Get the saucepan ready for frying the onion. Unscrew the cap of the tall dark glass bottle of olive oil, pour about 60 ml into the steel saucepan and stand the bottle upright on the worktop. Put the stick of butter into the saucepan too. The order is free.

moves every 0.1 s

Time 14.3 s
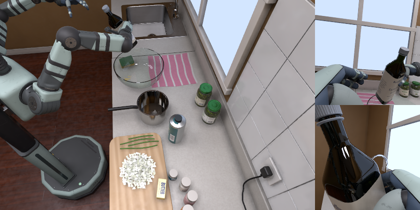C554 R448664494447561559551466579063t512505604i517582606m503580605r489578602e415619411 L391651517553542426415531457081t513510603i518411604m503411605r489410602e280655510

R459515530499487497500 L490505519491508487500
R459515529499487497500 L491505518491508487500
R460515529499487497500 L492504516491507488500
R461515529500487497500 L493503513492506490500
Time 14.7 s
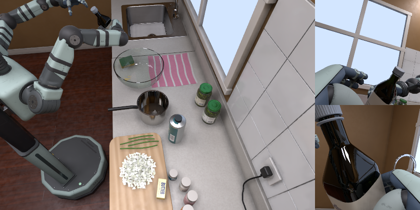C554 R430672508439565546532467589063t512505604i517582606m503580605r489578602e413625421 L387653526550521416418542462081t513510603i518411604m503411605r489410602e284667513

R461515529500487497500 L494503510494505491500
R462514528500487497500 L496502506496504494500
R462513526500488497500 L497501503498502496500
R467511522500490497500 L498499500499501498500
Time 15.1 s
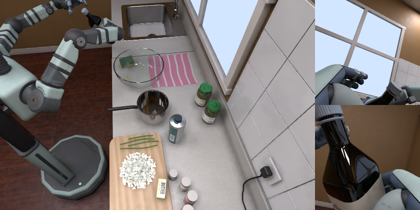C554 R413680521434568533512467594063t512505604i517582606m503580605r489578602e412636431 L385654531547511412420547463081t513510603i518411604m503411605r489410602e289674514

R473508517500492498500 L499499498
R482505511500494499500
R489503506501496499500
R495500502
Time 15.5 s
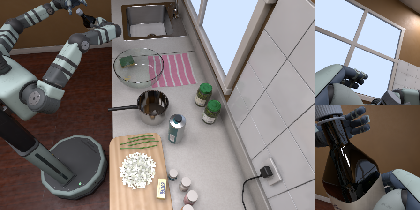C554 R404684528432569525502467594063t512505604i517582606m503580605r489578602e412644435 L385654531546510412420547463081t513510603i518411604m503411605r489410602e289674514

hold
hold
hold
hold
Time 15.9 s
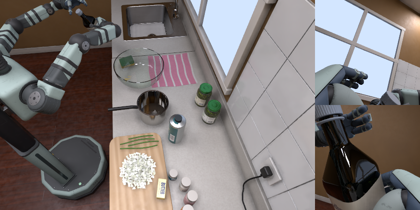C554 R404684529432569526502467594063t512505604i517582606m503580605r489578602e412645436 L385654531546510412420547463081t513510603i518411604m503411605r489410602e289674514

R500498496 L500499497
R501498495 L500498496
R502498494
R503498493 L499497496
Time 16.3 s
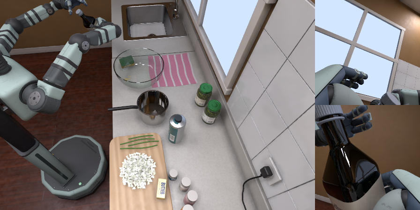C554 R404684528432569526502467594063t512505604i517582606m503580605r489578602e412644436 L385654530546510412420547463081t513510603i518411604m503411605r489410602e289674514

R502498494
R501498495 L500498496
hold
hold
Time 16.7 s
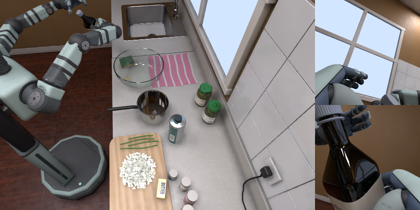C554 R405685527432569526502467594063t512505604i517582606m503580605r489578602e412644435 L385653530546510412420547463081t513510603i518411604m503411605r489410602e288674514

hold
hold
Li499500500m500510501r500506501
Li497500500m500537490r500528499
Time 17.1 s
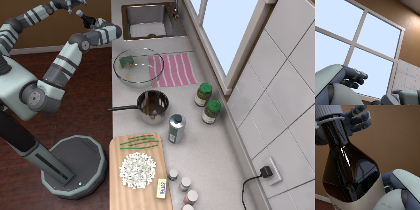C554 R405685527432569526502467594063t512505604i517582606m503580605r489578602e412644435 L385653530546510412420547463081t513510603i518411604m503412605r489411602e288674514

Li496500500m501550470r501552479
Li496500500m502539461r502549457
Lm502519469r501529458
Lr500508474
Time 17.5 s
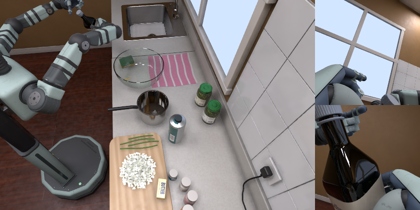C554 R405685527432569526502467594063t512505604i517582606m503580605r489578602e412644435 L385653530546510412420547463061t513510603i513412604m505462570r491466566e288674514

Lm500502494r501499491
Lm500500496r500500496
L500499497500501500500t500497501i500503501m500500497r500499497
L502499495501503501500t500494501i500507501r500500498
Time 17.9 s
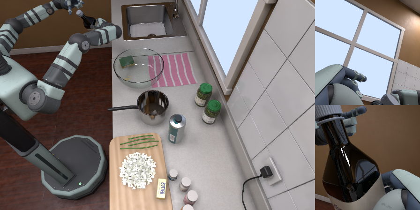C554 R405685527432569526502467594063t512505604i517582606m503580605r489578602e412644435 L385653530546510412420547464060t513510603i513413604m505463563r491466557e289674514

L504498493502505502500t500491501i500510501
L507498491503508503500t500489501i500511500
L510498488504511504500t500493501i500505500
L512498485504513505500t500490501i500505501m500500499r500500499
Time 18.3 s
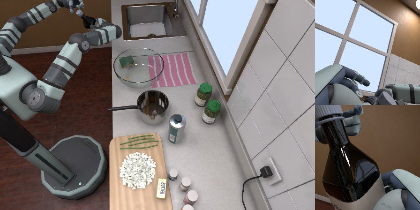C554 R405685527432569526502467594063t512505604i517582606m503580605r489578602e412644435 L387653527534516407414545476042t513499605i513426606m505463563r491466556e297671514

L511499482504512505500t500501500i500498500r501500500
L509500481503509504500t500499499i500500499
Rt501542490m501483499 L506500481502506503500i500497498
L503501481t500499499i500500499m500500501
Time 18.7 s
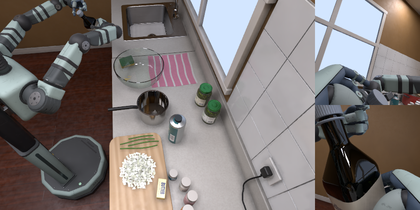C554 R405685527432569526502467594063t512505604i517582606m503580605r489578602e412644435 L391654520520521404409540490040t513497605i513425606m505463562r492466556e304667513

L502502484501501500500t500492500i500508500m499500500r499500499
L501501489t501477498i501523498m500500498r499500498
L501500492t500499500i499500500m500500501r499500500
Rt505542490i500487502 Li500493500r500500501
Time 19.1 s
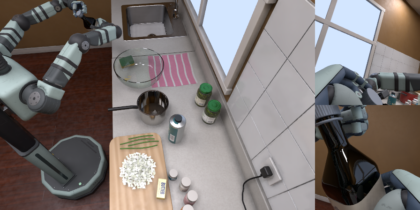C554 R405685527432569526502467594063t510505604i517582606m503580606r489579602e412644435 L392654516519522404409540491021t513485604i513438605m505463561r491466554e302668513

Lt499513500m500500502
L499499497t500507500i500495500m500500502
Rt507543490 Lt500502500
L499500496t500495500i500503500m500500501
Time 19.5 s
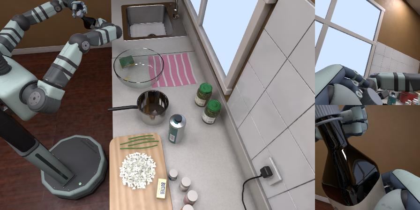C554 R405685527432569526502466594063t510505604i517582606m503580606r489579602e412644435 L392655516519522404409540491038t513496604i513426606m505464562r492466556e302668513

L500501494t500494500i500504500
L501501493i500504500
Rt508543489 L502501492t500496500i500504500
L501501493t500496500i500505500
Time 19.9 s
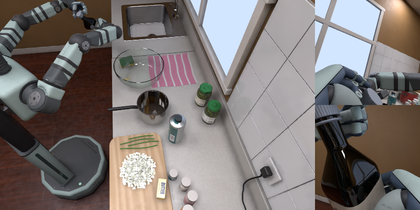C554 R405685527432569526502466594063t509505604i518581606m504580606r489579602e412644435 L392655515519522404409540491030t513490604i513431606m505464561r492466556e302668513

Lt500496500
Rt510543489 Lt500496500i500505500
Lt500496500i500505500
Rt511543489i499488501 Lt500496500i500505500
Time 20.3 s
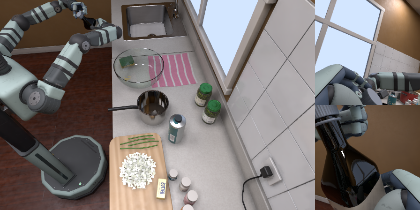C554 R405685527432569526501466594063t509504604i518581606m504580606r489579602e412644435 L392655515519522404409540491023t513485604i513436606m505464561r492466556e301668513

Lt500496500i500506500
Lt500496500i500506500
Rt511544489i499488502 Lt500501500i500506500
Li500506500
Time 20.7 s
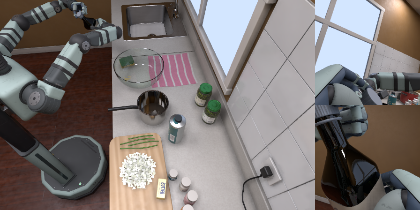C554 R405685527432569526501465594063t510505604i518581606m504580606r489579602e412644435 L392655515519522404409540491017t513483605i513443606m505464561r492466556e302668513

Li500506500
Li500506500
Rt512544489m499483499r499491501 Lt501487498i502513496m500500501r500500499
Lt502472492i505525488m500499499r500500497
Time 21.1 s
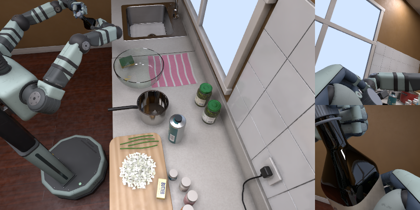C554 R405685527432569526501465594064t511504604i518581606m504580606r489579602e412644435 L392655515519522404409540491016t513484604i513447606m505464560r492466556e302668513

Lt504461483i508534478m500500498
Li507532480m500500498
Rr500493500 Lt504461483m500500498r500500498
Lt504462483i506529482m500500498r500500498
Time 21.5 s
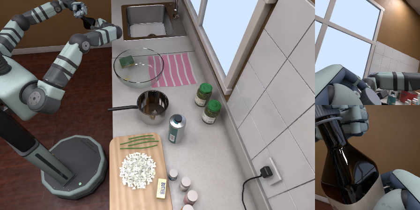C554 R405685527433569526501466594063t512504604i517581606m503579606r489578603e412644435 L392655515519522404409540492012t513481604i514452604m505461556r492466553e302668513

R500496498499502501500 L500500495499498500500m500500499r500500498
R500496498501506502500 L500500495497495499500
R500496497502510503500e486486500 L500500495496491497500i506530482m500501499r500500498
R500497496504514504500 L499500495495487496500
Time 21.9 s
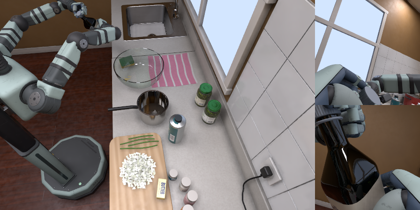C554 R405685527432567530506464593063t513504604i517581606m503579606r489578603e409641435 L393655514523520405410541486011t514479604i514452604m505460554r492466551e298669513

R500497495505517505500 L498500496493484495500
R501497495505518505500e487480494 L498500496493482494500t503466484i506530481r500499498
R502497496505518506500e494483491 L499500496493482494500
R502498495506518506500e497486491 L500500496492482495500
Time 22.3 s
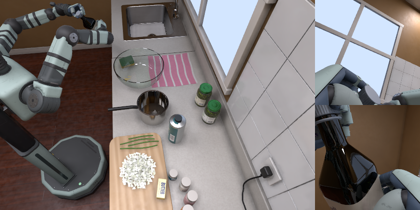C554 R405685527438558553531457585063t512504604i518580607m503578606r489578603e403632432 L393655514548507412420545460009t514478603i514453604m505460553r492465548e286675513

R503499495506518506500e499488491 L501500496492482495500
R502498495506518506500e502489491 L500499496493482495500m500502500r500499499
R501498495506517505500e501492493 L499499496493482495500
R500498495505517506500e497494496 L498500496493482495500
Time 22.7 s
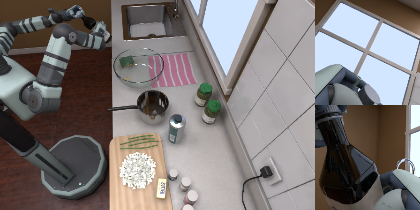C554 R406685526450547572554451569063t514504605i518580607m503578606r489577603e403627429 L394655515569494427437545437008t514478603i514453604m505461552r492464547e278679512

R500498496505517506500t507544489i499488501m499485498r500493500 L498500496493482495500
R501498496506517506500 L499499496493483495500
R501498496506517506500 L499500496494483495500
R501499496505516506500 L500500496494482495500
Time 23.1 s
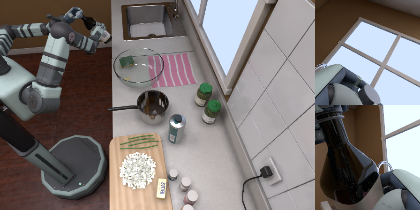C554 R405685526466536587572450549062t513504605i517579607m503578606r489577603e403626428 L394654515583481448459542419008t514478603i514453604m505461552r492464547e276683511

R501498496506516507500 L500499496493482495500
R501497496506516507500 L499499496493483495500e511518499
R501497496505515506500 L499499497494485496500e513518499
R502497497504512505500 L499500497495487497500
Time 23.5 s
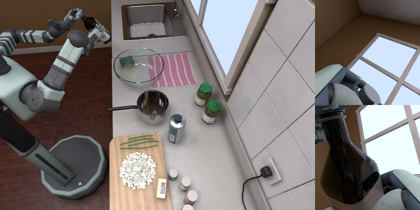C554 R405685525484526595584453527062t514504605i516579607m502578606r488577603e417637428 L394654516591471472483535408008t514477603i514453604m505461552r492464547e280689511

R503497498503508503500 L499501497497491498500
Rt506544489r501493500
R501496498500502502500
hold
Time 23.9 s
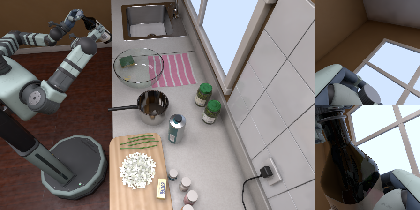C554 R406685525491524597587454519062t513504604i516579607m502578606r489577603e421644429 L395654516592468479490533406008t515477603i515453604m505461552r492464547e283692511

hold
hold
Lt501480494i502517492m500501501
Lt500498500i500502500m500500501
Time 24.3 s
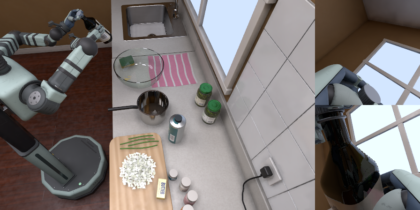C554 R406685525491524597587454519062t513504604i516579607m502578606r489577603e422645429 L395654516592467479490533406008t515478603i515452604m505461552r492464547e283692511

Rt505544489 Lt500501500i499500500
Li499500500
Lt500500499i500502499
Lt500501500i500502499m500500499
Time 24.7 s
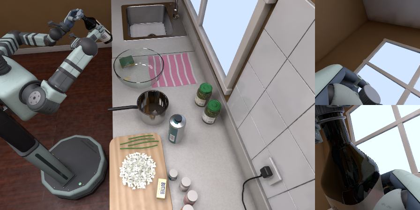C554 R406685525491524597587454519062t512504604i516580606m502579606r488577603e422645429 L394654516593468480491532406013t515480603i515448606m505461553r492464547e283691511

Lt499504500i499497499m500501500r500500501
Lt499508501i499490499m500502503r500501504
Lt498510501i498484499m500503508
Lt499511501i498481499m500504508r500501505
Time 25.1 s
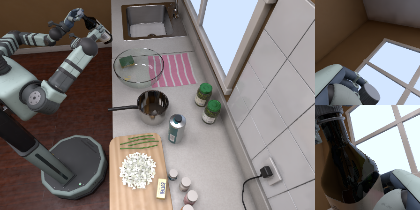C554 R406685525491524597587455519062t513504605i516580606m502579606r488577603e422644429 L394654516593468480491532406023t514486604i514438605m505463556r492465550e283691511

L499499498t499511500i498480498m500501509r500501504
Lt500509500i499482497r500501504
Rt501543489m502485498r502492500 Lt500505500i500495500m500499502
Li501503502m500499499
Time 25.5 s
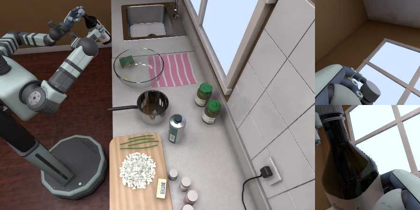C554 R406685525491524597588456519062t515505605i515581606m501579606r488577603e422645429 L394654516593468480491532406044t513497604i512418603m505464564r492466555e283691511

Lr500500501
Lt500499500i501505501
hold
Rt500543489i502487502 Li500501500
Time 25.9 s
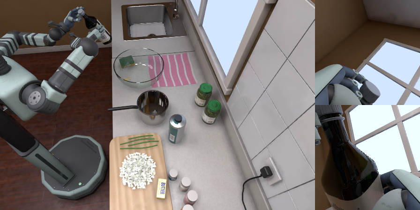C554 R406685525491524597588456519062t514505605i516580606m502579606r488577602e422645429 L394654516593468480491532406041t513497604i513425605m505463562r492466555e283691511

R500497497501500499500
hold
hold
R499498498
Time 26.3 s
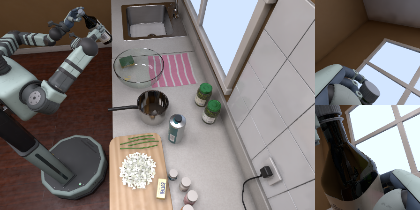C554 R406685525491524597587455519062t514505605i516581606m502579606r488577602e422644428 L394654516593468480491532406040t513497604i513424605m505463562r492466555e282691511

L499499497
L496498497
Rt499543489i501487502 L491497498
L485496498
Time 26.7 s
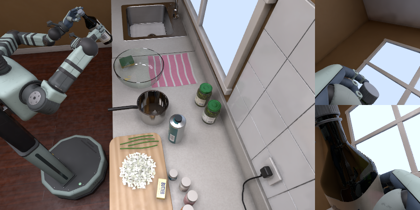C554 R406685525491524597587455519062t512505605i517581606m502579606r488577602e422644429 L392654516593468480491532406040t513497604i513424605m505463562r492466555e280691510

L481496498502500501500
L481495498506501502500
R499497498500499499500t504543489e492492501 L484495498510503505500
R499497498499496498500 L490495498515505507500
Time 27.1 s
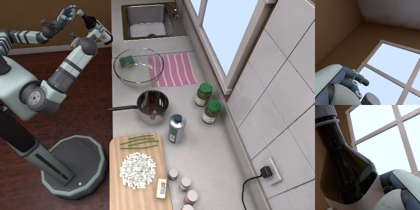C554 R406685525490524597587455520063t510505604i517581606m502579606r488578602e421643429 L385652516593474476488540409040t513497604i513424605m505463562r492466555e270686509

R500497498497492497500 L495494498520506509500
R501497498496489496500 L499494498523506511500
R503496498495488495500 L501493498525506511500
R503496498494487495500 L502493498525507511500
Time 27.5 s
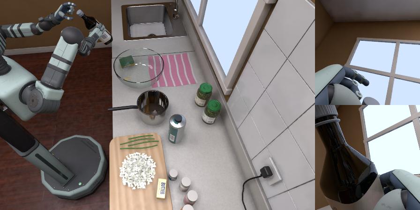C554 R406685525477531592581453536063t511505604i517581606m502579606r488578602e408629428 L384651516593498463472564429040t513497604i513424605m505463562r492466555e265679507

R503496498494487495500e471486501 L502493497525507512500
R502495499495487495500e487495501 L502493497525507512500
R502495499495486495500e498500502 L503493497525507512500
R502495499495486495500 L504493496525506512500
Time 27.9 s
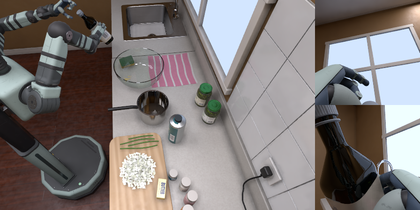C554 R406685526464540584570452553063t511505604i517581606m502579606r488578602e400625427 L384649515587526458456578456040t513497604i513424605m505463562r492466555e265671508

R501496499495486495500 L503494495526506512500
R500496499495486496500t505543489 L502493496526507512500
R500496499495486496500 L502493496525507512500
R501496499495487495500 L502493495525507511500
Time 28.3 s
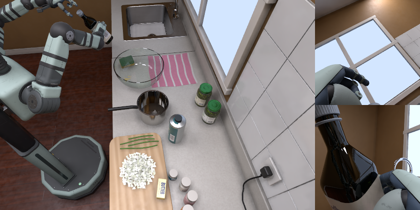C554 R406684526449552569550454573063t513505605i517581606m502579606r489577602e402627429 L385648515574559468437578498040t513497604i513424605m505463562r492466555e270661509

R501496499495488495500 L503494494525507511500
R500496499496490497500 L503494494525506512500
R500496498498494498500 L503494494525506512500
L503494494526507512500e522466491
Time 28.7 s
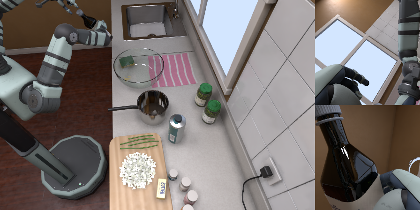C554 R406684526442559557537457582063t513505605i517581606m502579606r489577602e404629429 L386647514559579488427560532040t513497604i513424605m505463562r492466555e277647507

Rt501543489 L503494494526507512500
R500497497501500500500 L503495494525506512500
L502495494524506511500
L502496494521505509500
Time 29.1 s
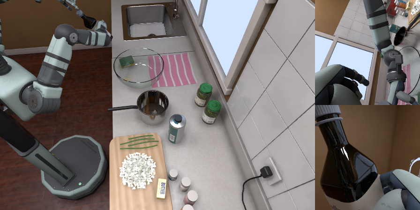C554 R406684526442559557536457582063t513505605i517581606m502579606r489577602e404629429 L387645513545588515423530557040t513497604i513424605m505463562r492466555e285631500

L502497495516504507500
L501498497511503505500
L500499498507502503500
hold
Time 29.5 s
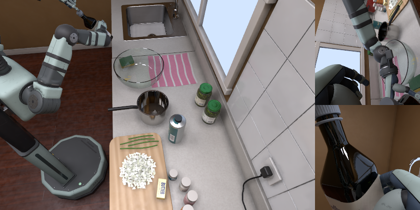C554 R407684526442559557537456582063t513505605i517581606m502579606r489577602e405629429 L388644513539588528424513564040t513497604i513424605m505463562r492466555e289624495

hold
hold
hold
Lt500501500
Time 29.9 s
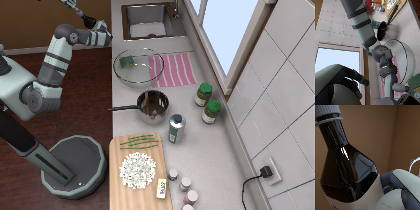C554 R406684526442559557537457582063t513505605i517581606m502579606r489577602e404629429 L388645513539587529425512565040t513497604i513424605m505463562r492466555e289624495

R500497498 Lt500503500i501496500m500500508
Lt500508500i504492500m499493525
Lt500511499i505491500m499470539
Lt500511499i505491499m500450534
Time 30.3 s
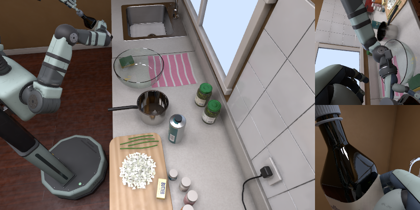C554 R406684526442559557537456582063t513505605i517581606m502579606r489577602e404629429 L388645513539587529425512565048t513501604i515419605m504462578r492466555e289624495

Li504494499m501459519
Lm501471504
hold
hold
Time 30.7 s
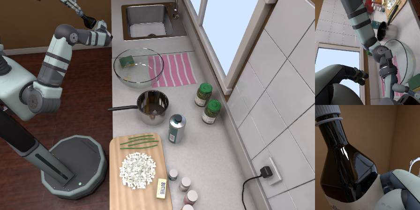C554 R406684526442559557537456582063t513505605i517581606m502579606r489577602e404629429 L388645513539587529425512565081t513510603i520411604m505413605r492466555e289624495

L500501499t500499500i500505501m500502500
L502503501499500500500t500496501i500508501m500507500
L503506504498500500500t500492501i500511501m500510500
L504508505498500500500t500490501i500511500m500511500
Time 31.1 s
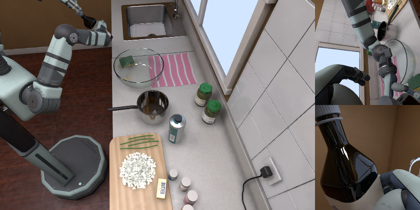C554 R406684526442559557537456582063t513505605i517581606m502579606r489577602e404629429 L389646514539588528425513565076t513507604i520419605m505417605r492466555e290625496

L505510506498500500500t500489500i500510500m500511500
L505511506t500489500i500505500m500505500
L505511503499501500500t500495500i500504500m500505500
L504508501t500495500
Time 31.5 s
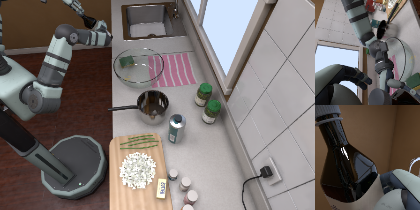C554 R406684526442559557537457582063t513505605i517581606m502579606r489577602e404629429 L391651517539589525425515565055t513495604i520428605m505427605r492466555e292628498

L502505500t500493500i500504500m500504500r500500499
L501503499t500499500i500501500m500501500r500500501
Lt499500500r500500501
Li500499500r500500501
